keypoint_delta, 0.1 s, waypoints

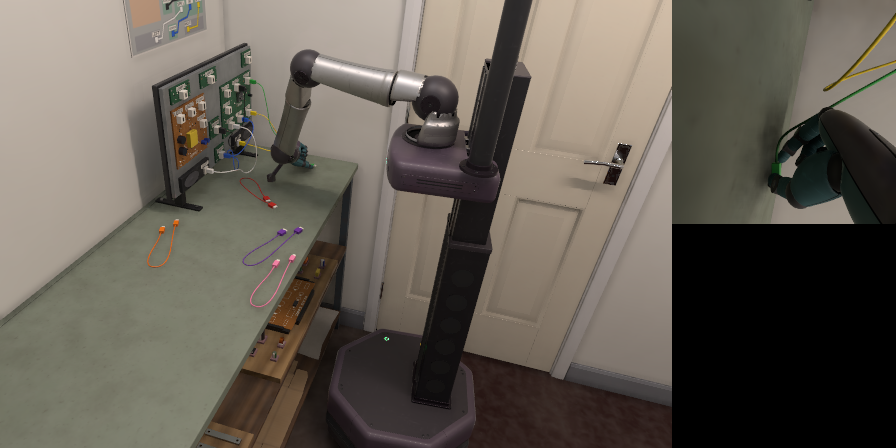R -50 803 1678, 70 57 43, -50 -4 86, 6, tips 15 33 125, 15 63 126, 7 44 74, -10 40 65, -21 39 60. Base. Camera 1667, 4 53 85, 100 -7 0

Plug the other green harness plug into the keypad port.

R500501498500499503500499502t500501500i500499500m500500500r500500500l500500500 B500500500
